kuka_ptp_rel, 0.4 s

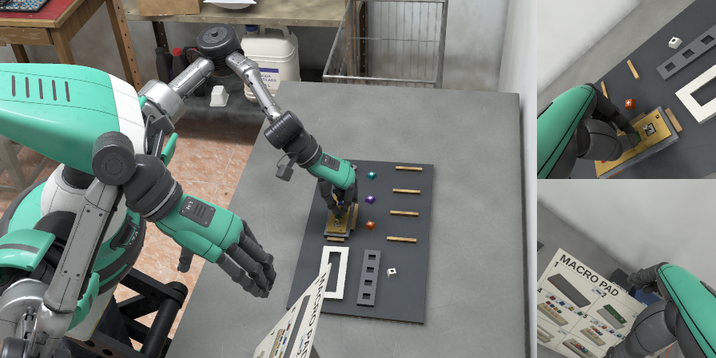R joints 138 54 -62 91 -92 114 -145, 468 -279 387, 0 0 -100, 100 0 0, 96, tips 15 -12 123, 21 106 124, 4 106 125, -13 107 122, -28 104 102. L joints 135 66 -115 125 67 -67 66, 526 210 47, 1 0 -100, -100 -3 -1, 0, tips 15 -42 125, 16 -53 125, 7 -44 74, -10 -40 65, -21 -39 59. Torso joints 146. Base. Camera 743 -859 1077, -25 72 -65, 97 24 -10

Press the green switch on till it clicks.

R: PTP_REL {A1 -0.04, A2 -0.28, A3 -0.13, A4 -0.36, A5 -0.17, A6 -0.09, A7 -0.13}
L: PTP_REL {A1 -0.78, A2 -0.06, A3 0.01, A4 -0.24, A5 -0.59, A6 0.40, A7 0.12}
L: SET_thumb({thumb_x 0.0, thumb_y -1.4, thumb_z 0.1})
L: SET_index({index_x 0.5, index_y 1.1, index_z 0.1})
L: SET_middle({middle_x 0.0, middle_y -0.1, middle_z -3.8})
L: SET_ring({ring_x 0.1, ring_y 0.2, ring_z -2.8})
L: SET_little({little_x 0.5, little_y 0.1, little_z -2.1})
